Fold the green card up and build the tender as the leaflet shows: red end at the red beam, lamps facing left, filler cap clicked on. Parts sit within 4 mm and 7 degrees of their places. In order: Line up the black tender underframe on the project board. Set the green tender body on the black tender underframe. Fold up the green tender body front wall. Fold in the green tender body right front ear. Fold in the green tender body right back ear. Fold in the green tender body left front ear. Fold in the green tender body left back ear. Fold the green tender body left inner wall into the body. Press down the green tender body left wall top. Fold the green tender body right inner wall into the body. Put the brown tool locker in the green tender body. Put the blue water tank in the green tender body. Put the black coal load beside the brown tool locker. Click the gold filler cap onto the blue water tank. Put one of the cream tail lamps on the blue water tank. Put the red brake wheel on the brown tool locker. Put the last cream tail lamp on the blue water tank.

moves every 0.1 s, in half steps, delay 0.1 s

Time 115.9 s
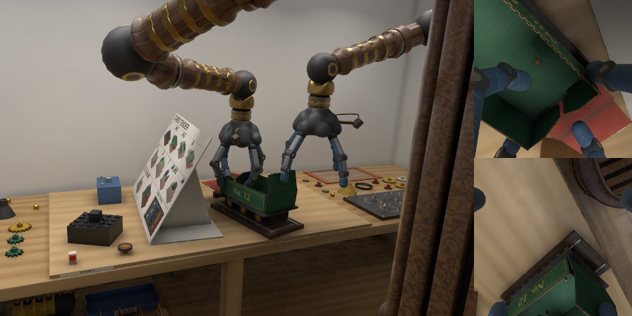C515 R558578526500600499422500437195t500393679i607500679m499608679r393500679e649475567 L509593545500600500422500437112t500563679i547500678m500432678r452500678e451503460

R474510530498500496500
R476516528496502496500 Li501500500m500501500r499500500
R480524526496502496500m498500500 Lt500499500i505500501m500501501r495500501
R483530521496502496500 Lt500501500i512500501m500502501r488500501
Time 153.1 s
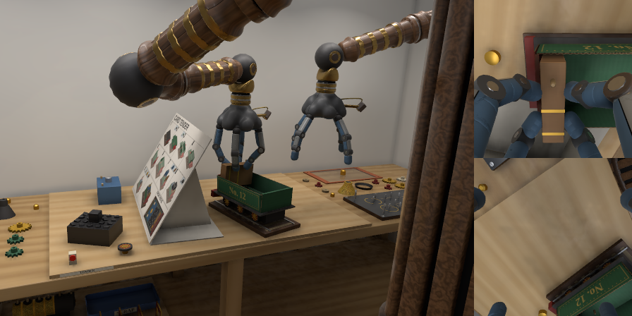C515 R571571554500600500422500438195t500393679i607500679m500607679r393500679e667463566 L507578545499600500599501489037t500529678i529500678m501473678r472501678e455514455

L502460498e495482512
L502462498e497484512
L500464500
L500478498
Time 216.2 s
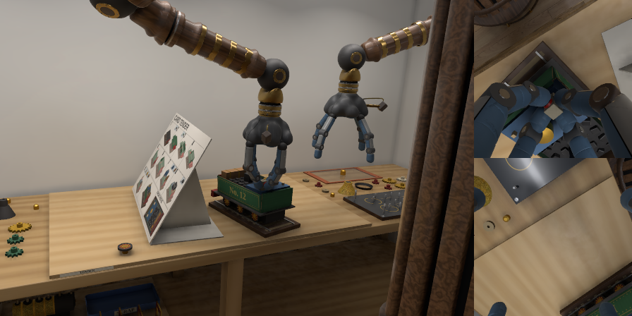C515 R589571563500600500422500438195t500393679i607500679m500607679r393500679e685460562 L526583509498600499423498436011t500516678i518500678m500485678r485500679e443472464

hold
Lt500495497i491500495m500507496r509501495
Lt500498499i497500499m500502499r503500499
Lt500501500i501500500m500499500r499500500
Lt500501500i501500500m500499500r499500500
Lt500502500i502500500m500498500r498500500
Lt500502500i502500500m500498500r498500500
Lt500506500i506500500m500493500r493500500
Lt500506500i506500500r493500500
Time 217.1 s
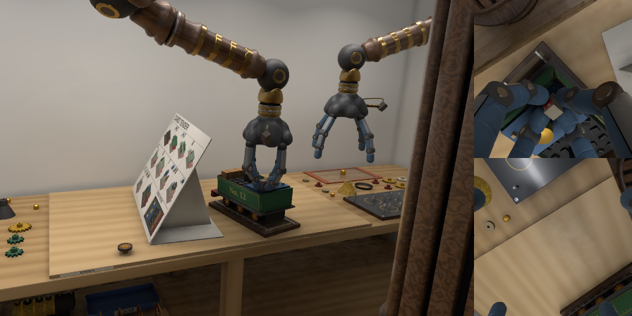C515 R589571563500600500422500438195t500393679i607500679m500607679r393500679e685460562 L526584509498600499423498436021t500521678i523500678m500480678r479500679e443472464

Li503500501m500493501
Lm499495501
Lm499496501
Lm499496501
Lt500501501
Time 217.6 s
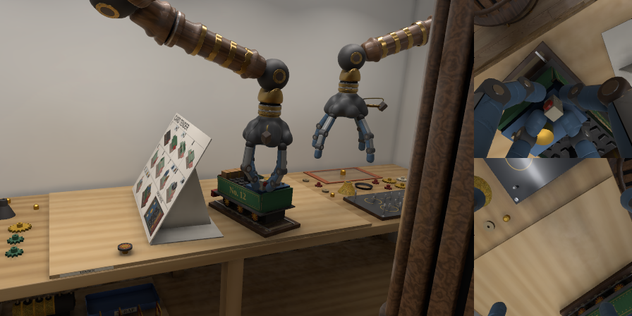C515 R589571563500600500422500438195t500393679i607500679m500607679r393500679e685460562 L526584509498600499423498436031t500524678i525500679m501474679r475500679e443472464

hold
hold
L500476498
L500452498t500502500i503500500m498497501r498500500
L496430494500502500500t500508500i508500500m499493500r492500500e492448495
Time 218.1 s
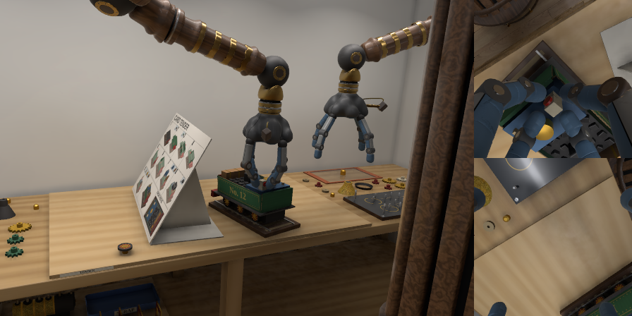C515 R589571563500600500422500438195t500393679i607500679m500607679r393500679e685460562 L526578509498600500423498436033t500525679i525500679m500473679r475500679e442469463

L489414491500504500500t500509500i509500500m500493500r491500500e487432487
L483402489500506500500e482428477
L479398485500508500500i504500500e481426465
L477396486498510500500e483424463
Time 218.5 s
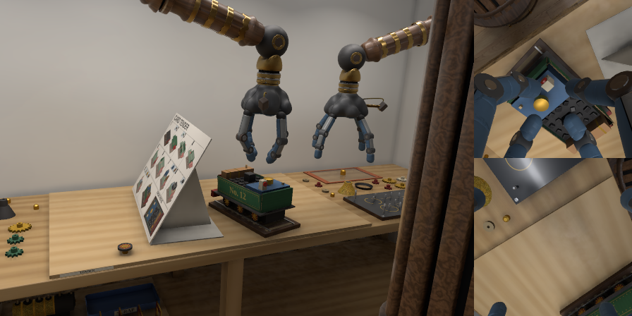C515 R589571563500600500422500438195t500393679i607500679m500607679r393500679e685460562 L522558507498600500420498440049t500534679i533500679m500466679r466500679e438453458

L477396486498508500500e487426461
L477394488498508498500e489430455
L479396485498508498500e490432451
L477396486500508500500e494434450
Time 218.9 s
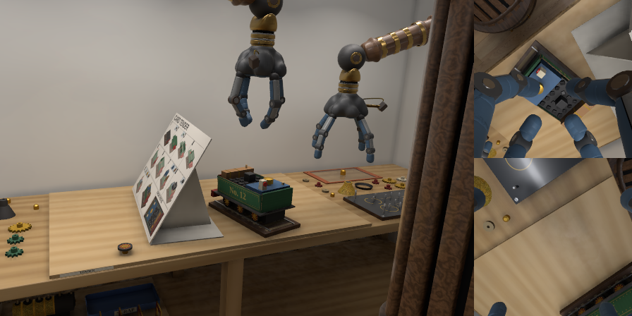C515 R589571563500600500422500438195t500393679i607500679m500607679r393500679e685460562 L517535504498600500417498445049t500534679i534500679m500466679r466500679e436437447

L477396486500508500500e496438448
L477398486498508500500e496444448
L473402484498508500500e498456448
L465414480498508500500e491466436
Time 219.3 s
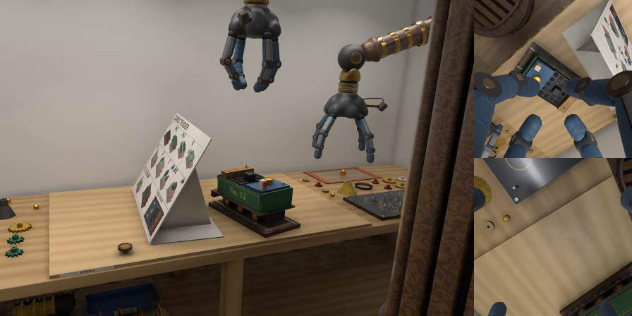C515 R589571563500600500422500438195t500393679i607500679m500607679r393500679e685460562 L511510501498600500413498451049t500534679i534500679m500466679r466500679e435424435

L454428473500508498500e493480428
L441446466500508498500e490492418
L429462461498508500500e488504415
L418480454498508500500e487518405
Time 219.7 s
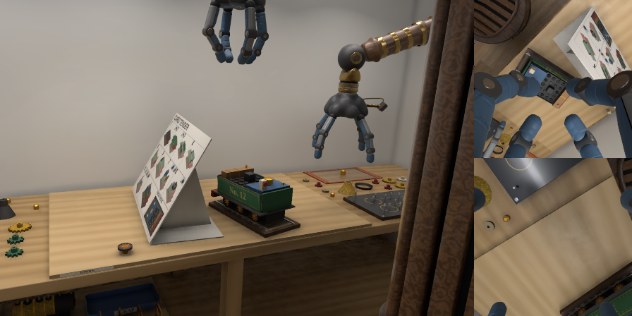C515 R589571563500600500422500438195t500393679i607500679m500607679r393500679e685460562 L499500495498600500410499456049t500534679i534500679m500466679r466500679e433421416

L412492450500508500500e491526396
L406498449500508500500e495530396
L406500447498508500500e501528402
L412506450498508502500e504528414
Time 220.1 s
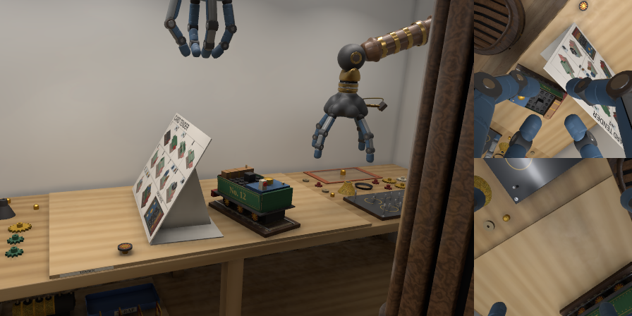C515 R589571563500600500422500438195t500393679i607500679m500607679r393500679e685460562 L479500484500600500408500462049t500534679i534500679m500466679r466500679e431427391

L418512454500508502500e507532423
L431526461500508502500e506534437
L441544466500506502500e505540454
L454564473498506502500e500546470
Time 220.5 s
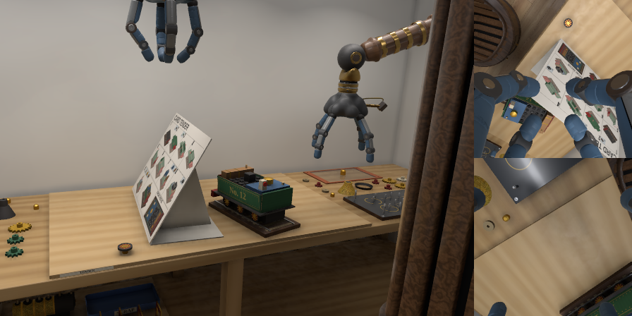C515 R589571563500600500422500438195t500393679i607500679m500607679r393500679e685460562 L462506475500600500405500468049t500534679i534500679m500466679r466500679e433436375

L467580480498508502500e497548480
L477592486500508502500e495556488
L485598487500508502500e495558492
L487602489500508502500e496560494
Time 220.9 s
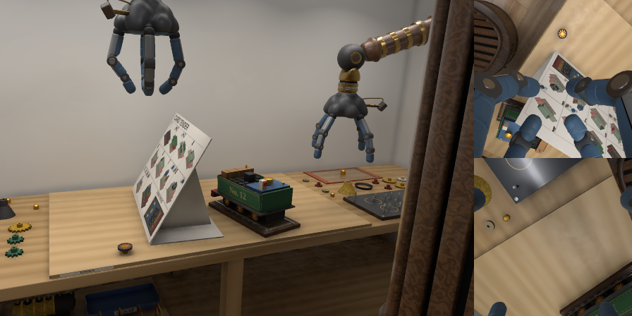C515 R589571563500600500422500438195t500393679i607500679m500607679r393500679e685460562 L455529471500600499403500474049t500534679i534500679m500466679r466500679e433448370

L487604491500508502500e496564496
L487602491500508502500
L487602489500508502500
L485604489502508500500e504558500
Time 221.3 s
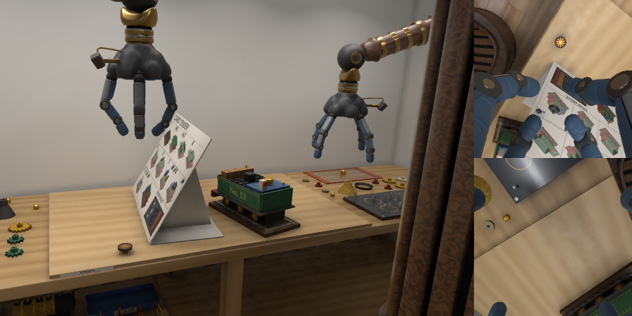C515 R589571563500600500422500438195t500393679i607500679m500607679r393500679e685460562 L452549469500600499402500480049t500534679i534500679m500466679r466500679e433462369

L485604489502508500500
L485602489502508502500
L485602489500508502500
L485602489500508502500
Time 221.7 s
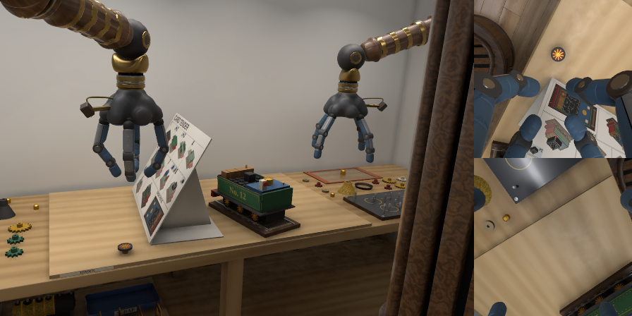C515 R589571563500600500422500438195t500393679i607500679m500607679r393500679e685460562 L448575467500600499401500487049t500534679i534500679m500466679r466500679e434474368

L487600491500508502500
L487596491502506502500e507546510
L489590491502506502500
L494572494
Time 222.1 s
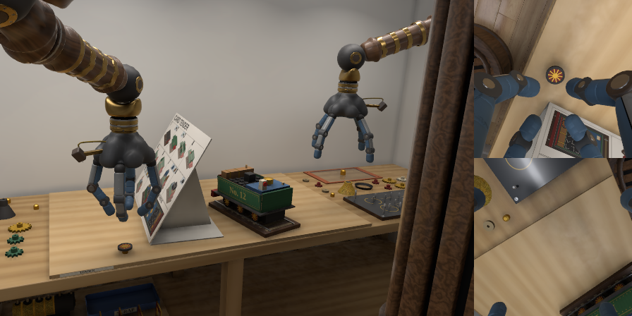C515 R589571563500600500422500438195t500393679i607500679m500607679r393500679e685460562 L444597465500600500400500492049t500534679i534500679m500466679r466500679e436485369

L500550498
L504524498
hold
hold
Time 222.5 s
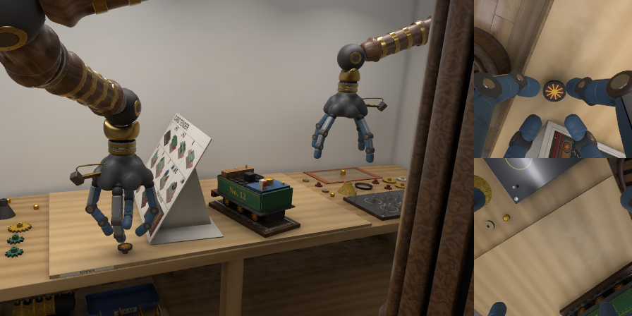C515 R589571563500600500422500438195t500393679i607500679m500607679r393500679e685460562 L444602465500600500400500492049t500534679i534500679m500466679r466500679e437489370

hold
hold
L502498500
hold
L504498502
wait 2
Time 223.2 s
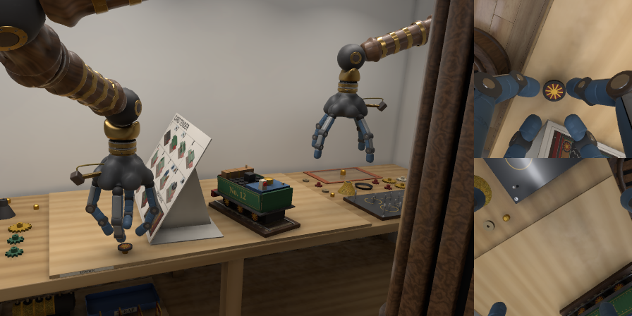C515 R589571563500600500422500438195t500393679i607500679m500607679r393500679e685460562 L444602465500600500400500492049t500534679i534500679m500466679r466500679e437489370

hold
L502512500500502500500
L502528500
L502536500
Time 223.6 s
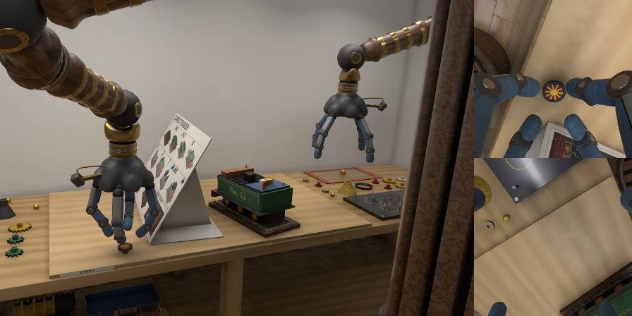C515 R589571563500600500422500438195t500393679i607500679m500607679r393500679e685460562 L444606466500600500400500493049t500534679i534500679m500466679r466500679e437491371

L502538498
L502530498500500500500
L502522498
L504512500
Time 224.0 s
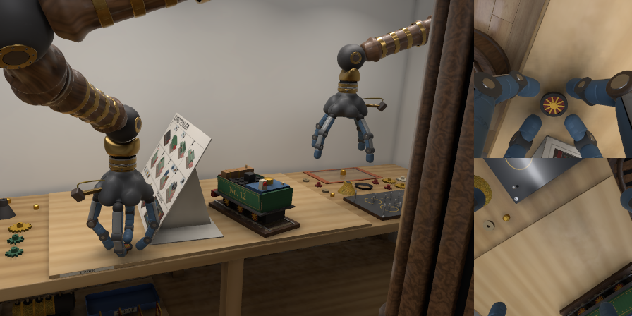C515 R589571563500600500422500438195t500393679i607500679m500607679r393500679e685460562 L444612466500600500400500493049t500534679i534500679m500466679r466500679e438495372

hold
hold
Lt500496500i496500500m500504500r503500500
Lt500494500i494500500m500506500r506500500
Lt500494500m500506500
